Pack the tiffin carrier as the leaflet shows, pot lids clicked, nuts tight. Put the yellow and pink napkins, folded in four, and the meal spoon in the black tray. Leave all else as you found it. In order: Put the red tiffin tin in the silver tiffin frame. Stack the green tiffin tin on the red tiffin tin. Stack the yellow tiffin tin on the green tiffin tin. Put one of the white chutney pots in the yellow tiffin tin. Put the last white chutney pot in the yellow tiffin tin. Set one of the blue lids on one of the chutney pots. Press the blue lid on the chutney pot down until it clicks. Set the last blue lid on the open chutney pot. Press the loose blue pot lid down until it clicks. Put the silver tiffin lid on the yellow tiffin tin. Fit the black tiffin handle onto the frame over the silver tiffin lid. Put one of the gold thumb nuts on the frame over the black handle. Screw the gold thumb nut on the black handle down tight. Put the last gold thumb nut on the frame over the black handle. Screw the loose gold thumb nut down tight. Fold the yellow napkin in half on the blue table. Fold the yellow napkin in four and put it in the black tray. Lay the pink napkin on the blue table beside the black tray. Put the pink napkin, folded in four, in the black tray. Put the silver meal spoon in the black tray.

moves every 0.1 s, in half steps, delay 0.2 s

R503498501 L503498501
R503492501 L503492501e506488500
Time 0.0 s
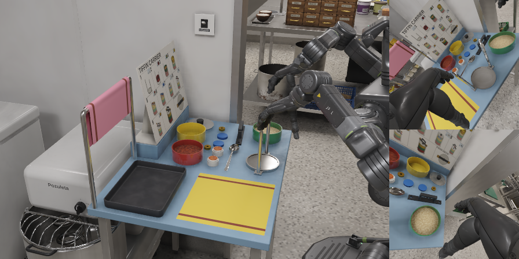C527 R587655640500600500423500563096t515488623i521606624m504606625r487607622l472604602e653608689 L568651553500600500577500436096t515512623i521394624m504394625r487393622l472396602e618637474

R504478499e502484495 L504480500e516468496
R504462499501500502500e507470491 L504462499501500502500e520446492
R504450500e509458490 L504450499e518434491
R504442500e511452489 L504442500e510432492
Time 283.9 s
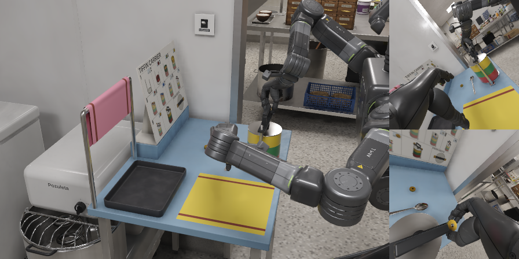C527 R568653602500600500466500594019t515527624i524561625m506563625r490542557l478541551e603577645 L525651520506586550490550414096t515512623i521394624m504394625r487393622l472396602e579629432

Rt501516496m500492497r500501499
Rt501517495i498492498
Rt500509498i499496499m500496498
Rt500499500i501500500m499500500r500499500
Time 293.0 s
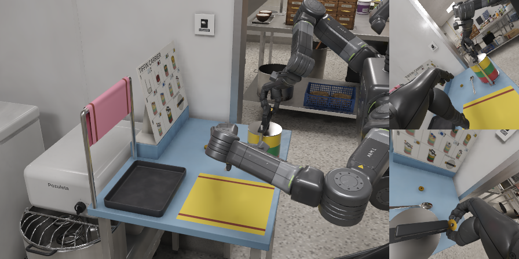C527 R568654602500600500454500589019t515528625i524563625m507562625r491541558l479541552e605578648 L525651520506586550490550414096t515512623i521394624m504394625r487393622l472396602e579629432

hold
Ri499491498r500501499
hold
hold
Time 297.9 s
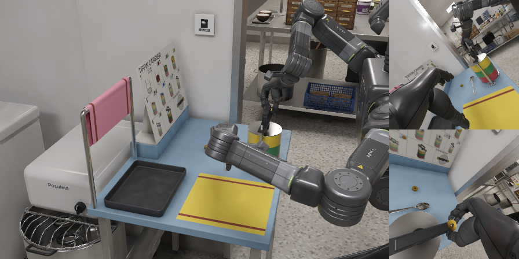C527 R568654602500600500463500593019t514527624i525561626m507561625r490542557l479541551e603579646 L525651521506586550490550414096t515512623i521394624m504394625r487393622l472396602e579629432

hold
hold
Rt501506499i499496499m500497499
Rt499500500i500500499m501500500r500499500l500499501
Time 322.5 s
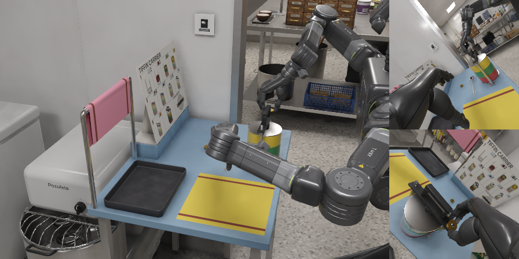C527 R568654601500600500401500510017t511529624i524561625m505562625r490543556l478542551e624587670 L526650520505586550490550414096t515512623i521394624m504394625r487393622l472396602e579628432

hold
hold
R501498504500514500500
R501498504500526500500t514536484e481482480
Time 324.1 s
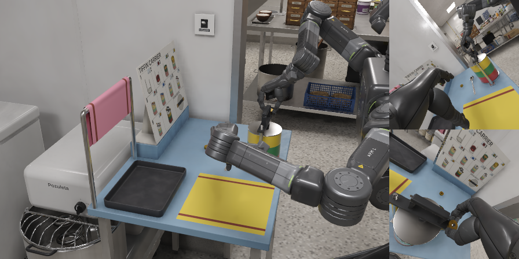C527 R568654601500600500412500547017t518530624i523560625m507563626r490543556l478542551e615582661 L525651520506586550490550414096t515512623i521394624m504394625r487393622l472396602e579628432

hold
hold
Ri498487495
R503498507500502500500
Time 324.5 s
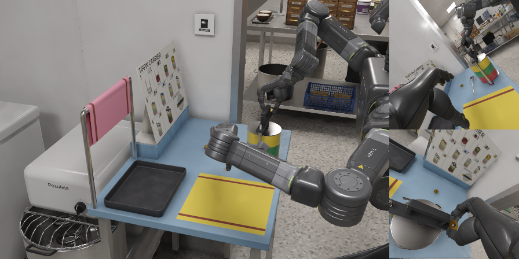C527 R568654601500600500417500556017t516530624i523559625m507564626r490543556l478542551e613581659 L525651520506586550490550414096t515512623i521394624m504394625r487393622l472396602e579628432

hold
hold
hold
hold
Rt504529488i498489496m498482492
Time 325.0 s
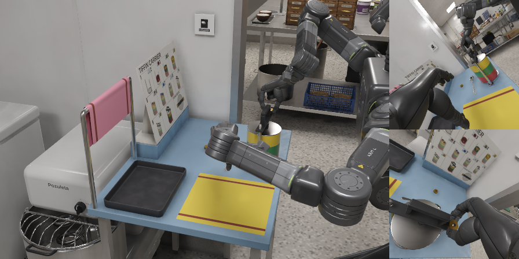C527 R568654601500600500417500556017t516530624i524559625m507564626r490543556l478542551e613581659 L525651521506586550490550414096t515512623i521394624m504394625r487393622l472396602e579628432

Rt501513496i499496498m499492497
Rt500499500i500501500m501500500
Rm501501500
Rt501499500i500502500m501502500
Rt501499500i500502500m500502500
Rt500496500i500505500m500504500
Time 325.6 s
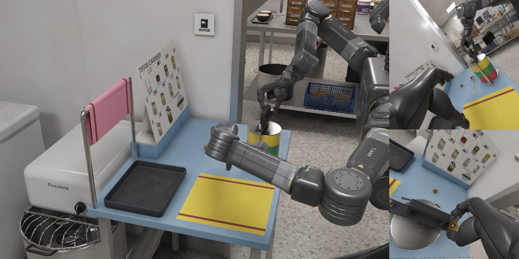C527 R568654602500600500418500557021t515527625i524561625m507566626r490543556l478542551e613581659 L525651521506586550490550414096t515512623i521394624m504394625r487393622l472396602e579628432

Ri500507501m499504500r500497503l500500503
Rt500498500m499502500r500498506l501498505
Rr500499505l501497504
Rt500501500m500499499r500500503l501498504
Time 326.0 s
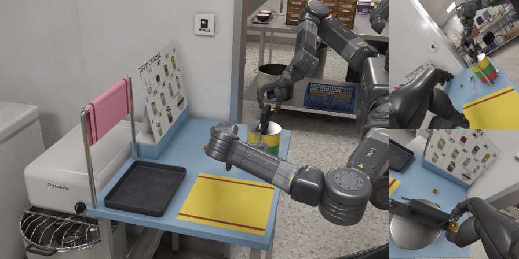C527 R568654602500600500418500557030t515524624i524567625m507570626r490540559l478541554e613581659 L525651520506586550490550414096t515512623i521394624m504394625r487393622l472396602e579628432

Rm500499499r500500502l500500503
Rr500500502
Rr500500502l500500502
Rr500500502
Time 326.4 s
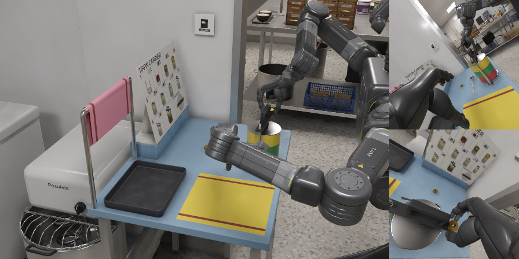C527 R568654602500600500418500557029t515524624i524568626m507569625r490541563l478540558e613581659 L525651520506586550490550414096t515512623i521394624m504394625r487393622l472396602e579628432

Rr500500502
Rr500500502
Li501500500r500505501
Lm501500500r500528499l501515506
Li502500500m502500500r501560478l505546502
Lr502559452l507563478
Lr504534447l506547454
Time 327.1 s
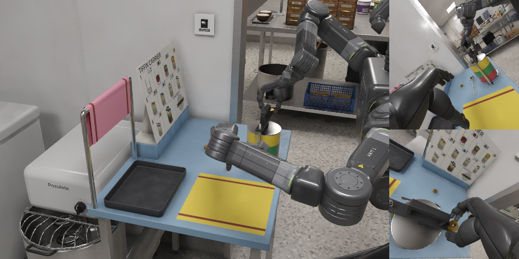C527 R568654602500600500418500557029t515524624i524568626m507569625r490541566l479539559e613581659 L525651520506586550490550414096t515512623i522395624m505394625r487412622l473405606e579628432

Ll504519457
Lr500500488l500500479
Ll500498494
L503498503501498497500t500499500i501501500m500501500l501500498
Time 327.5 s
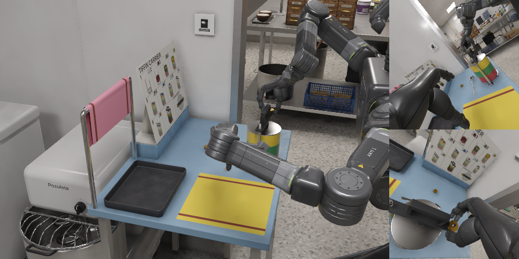C527 R568654602500600500418500557029t515524624i524568626m507569625r490541566l479539559e613581659 L525651520506586550490550414096t515512623i523394624m506394625r490460567l479462564e579628432

R503498501500496500500 L506500509501496491500l501500498
R503498501500492500500 L510502513502492484500t500497501i500503501m500504500
R503498503500488500500 L514504518504488479500
R503500503500488500500 L514506520507486474500t500495501i500504501m500504500
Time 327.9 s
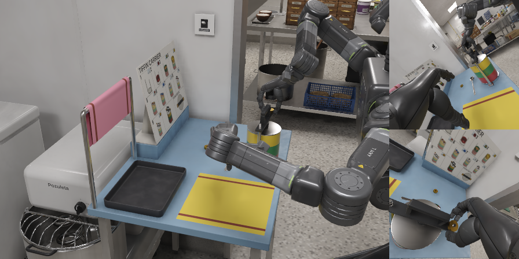C527 R568654601500600500416500555029t515524624i524568626m507569625r490541566l479539559e613581659 L526651521508586551494551414096t515511623i524396624m506395625r490460566l479461560e579629432

R503500501498488501500 L515508522508486471500t500491502i500505501r500500499l500500499
R501498502498486501500 L515508522507484469500t500498500i500501500
R501498502500486500500 L515508522505484470500t500495501i500502500m500503500
R503498501500486500500 L517508521505484470500t500480502i499509502m500511501r500499498l500500498
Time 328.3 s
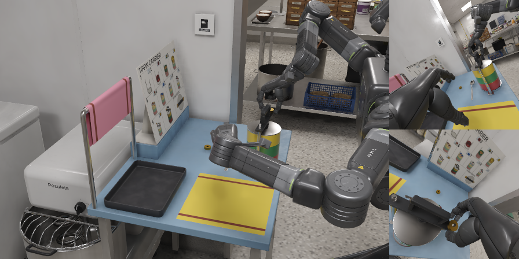C527 R568654602500600500412500547029t515524624i524568626m507569625r490541566l479539559e616583662 L529653526519581556513555417090t515504625i524401626m506399625r490460566l479461559e580630431

R503498501500486500500 L517508521506484472500t500498500i500503500m500503500r500499501l500500501
R503498501500486500500e514498509 L515506522508484471500t500502499i500502500m500505500r500500501l500500501
R503500503500486500500 L515508522508486471500t500507498i501498499
R503498503500486500500 L517508521505486470500i500501499m500505500
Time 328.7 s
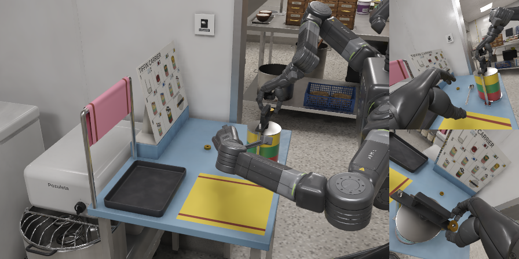C527 R568654602500600500407500538029t515524624i524568626m507569625r490541566l479539559e618583664 L532654530529573562534553422075t515495626i523406627m506405626r490460565l478461559e582631430

R501498502500486500500 L517508521505484470500t500498499i500502499
R501498502498488501500 L515508522506484472500t500497500i500503500m500505500e511516496
R503500501498488501500 L517508521506486472500t500496500i500505500e510522498
R503498501500486500500 L517508521506486472500t500495500i500505500m501505500e510520498
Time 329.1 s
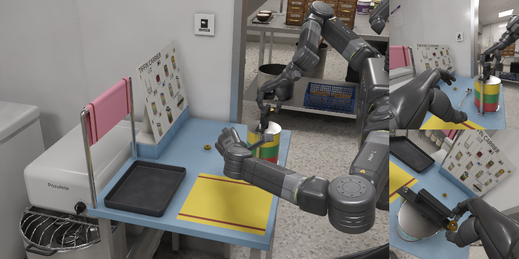C527 R568654602500600500404500528029t515524624i524568626m507569625r490541566l479539559e621584666 L536656535537562569554547430076t515499624i524407625m506410626r490460566l478461560e583633430

R501498502500486500500 L517508521506484472500e510518498
R501498504500486500500 L517510521508484471500t500496500i500504500m500504500e510518498
R503500503500486500500 L517510521507484469500t500496500i500505500e512518497
R503498501500486500500 L517508521505486470500t500496500i500505500m500505500e509518501
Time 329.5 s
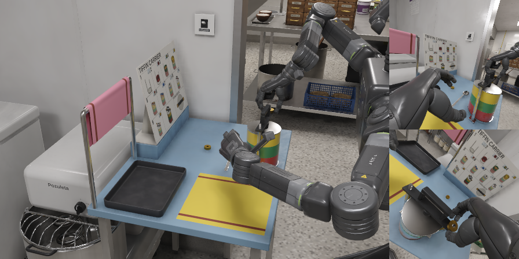C527 R568654602500600500402500519029t515524624i524568626m507569625r490541566l479539559e623586669 L539658539541550576570537438065t515494624i523412625m507415626r490460566l478461560e586637429

R501498502500486500500 L518508523506486472500t500496500i500505500e507516501
R501500502500488500500 L518510523506484472500t500496500i500505500m500505500e508514499
R501500502498488501500 L517510521505484470500t500496500i500505500e508514499
R501498502498486501500 L517510521505486470500t500496500i500505500m500505500
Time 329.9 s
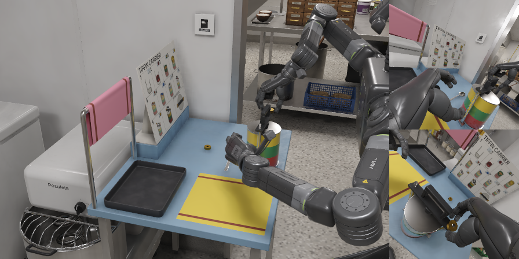C527 R568654602500600500400500509029t515524624i524568626m507569625r490541566l479539559e625587670 L542659544542537583583523448055t515489624i523418625m506420626r490460566l478461560e587641429

R501498502500486500500 L515510522508486471500t500496500i500504500
R501498502501486502500 L515510522507486474500t500496500i500504500e501512504
R502500499500486500500 L519512527505490481500t500496500e499522509
R503500501500486500500 L520514533506494489500t501489498i500506499m500506498r500500499l501500499
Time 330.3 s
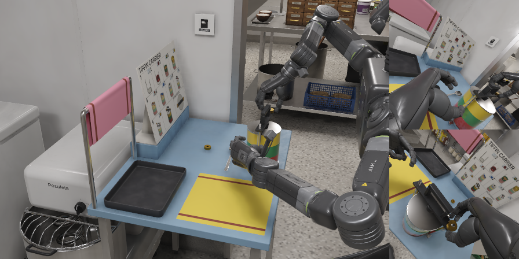C527 R568654602500600500400500499029t515524625i524568626m507569625r490541566l479539559e628589672 L545661548539524589591506458045t515484624i523424625m506425626r490460566l478461560e588643430

R501498502500488500500 L517516536506498493500t500499500i500501500m500501500r500499500l501500500
R501498502500488500500 L517518536505500496500t500501500i500499500m500499500r500499500
R500498500498488501500 L515516533506500498500r500500501
R500498500498490501500 L513514527
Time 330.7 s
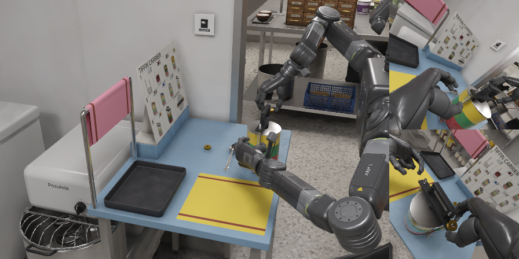C527 R568654602500600500401500489029t515524625i524568626m507569625r490541566l479539559e630590674 L549664555538517591592500462036t516478624i523428625m506428625r490460566l479461559e586649433

R500498500500492500500 L508510520504500499500
L505504513
R503500501500498500500
L503500503
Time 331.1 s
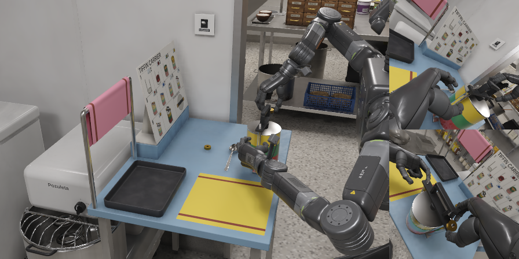C527 R568654602500600500402500482029t515524625i524568626m507569625r490541566l479539559e631591675 L551667561538514592592500462040t515481624i523426625m506426625r490460566l479461560e586654436

hold
L500498500
hold
L500498500
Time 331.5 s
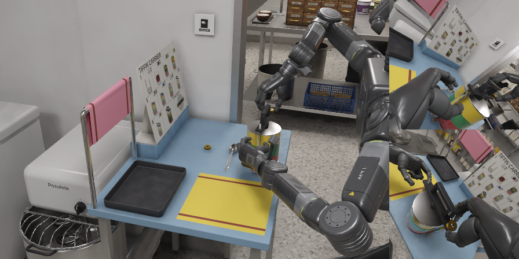C527 R568654602500600500402500482029t515524625i524569626m507569625r490541566l479539559e631591675 L552668561538514592592500462041t515481624i523426625m506426625r490460566l479461560e585654437

R500498500 L501500504
L504500509
R500498500500502500500 L506500515
L507502519
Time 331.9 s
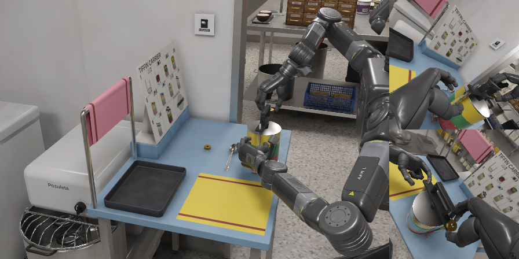C527 R568654602500600500402500482029t515524625i524569626m507569625r490541566l479539559e631591675 L552668561538514592592500462041t515481624i523426625m506426625r490460566l479461560e585654437

R500498500500502500500 L507502519
R500498500500504500500 L507502519
L507502519
L507502517
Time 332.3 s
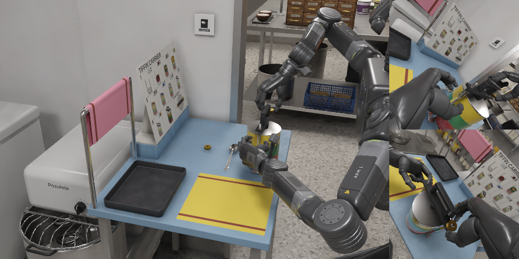C527 R568654602500600500401500483029t515524625i524569626m507569625r490541566l479539559e631591674 L553668565538514592592500462041t515481624i523426625m506426625r490460566l479461560e582654439

R501498502502502499500 L504502511
L503500507
L502500506
hold
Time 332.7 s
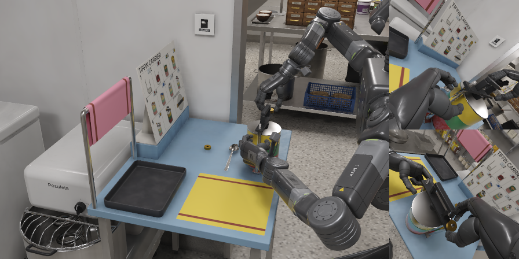C527 R568654602500600501401500485029t515524625i524569626m507569625r490541566l479539559e630590674 L554669568538514592592500462041t515481624i523426625m506426625r490460566l479461560e579654441

hold
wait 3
R501498497 L501498497
hold
hold
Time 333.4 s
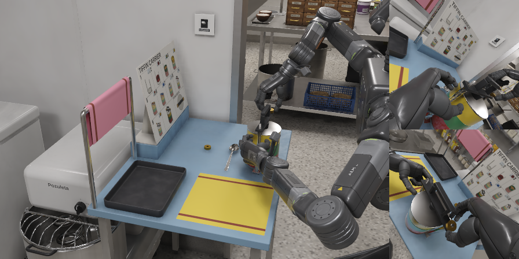C527 R568654602500600501401500485029t515524625i524569626m507569625r490541566l479539559e630590674 L554669569538514592592500462041t515481624i523426625m506426625r490460566l479461560e579654441

L500500500
hold
hold
Lt500495500i500504500m500504500
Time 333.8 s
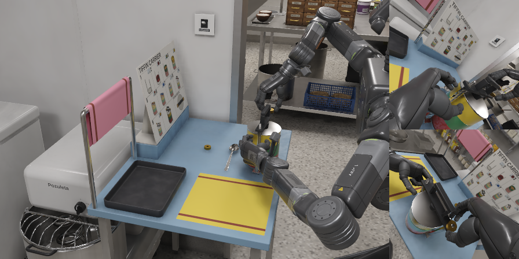C527 R568654602500600501401500485029t515524625i524569626m507569625r490541566l479539559e630590674 L554669568538514592592500462041t515481624i523426625m506426625r490460566l479461560e579654441

Li500505500m500505500
Lt500495500m500505500
Lt500496500i500505500m500505500
Lt500496500i500505500m500505500
Li500505500m500505500
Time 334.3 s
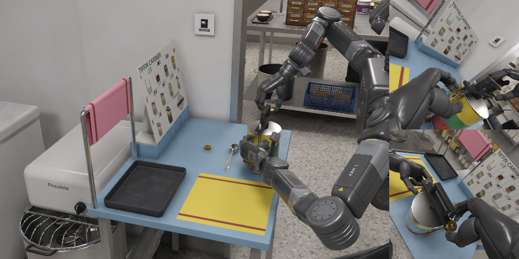C527 R568654602500600501401500485029t515524624i524569626m507569625r490541566l479539559e630590674 L554669568538514592592500462031t515476624i523431625m506431625r490460566l479461560e579654441

Lt500496500i500505500m500505500
Lt500496500i500505500m500505500
Lt499496500i500505500m500505500
Lt499496500i500505500m500505500
